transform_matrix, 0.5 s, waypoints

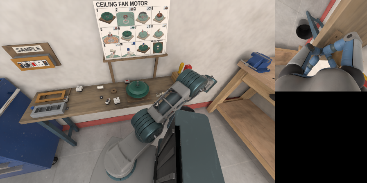R -323 -587 12, 8 -40 -91, 17 -90 41, 0, tips 0 10 144, 20 0 124, 0 29 159, -21 0 124. Base. Head -78 48. Camera -44 86 706, 14 -66 -74, -98 -21 0
matrix: 0.982 0.174 0.079 -0.323 0.191 -0.897 -0.398 -0.587 0.001 0.406 -0.914 0.012; gripper: 0.000; thumb: 0.000 0.010 0.144; index: 0.020 0.000 0.124; middle: 0.000 0.029 0.159; ring: -0.021 0.000 0.124
base: 0.000 0.000 0.000
head: -1.360 0.831

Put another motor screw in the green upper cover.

matrix: 0.982 0.174 0.079 -0.323 0.191 -0.898 -0.397 -0.587 0.002 0.405 -0.914 0.017; thumb: 0.000 0.010 0.143; index: 0.021 0.000 0.124; middle: 0.000 0.021 0.156
head: -1.358 0.831
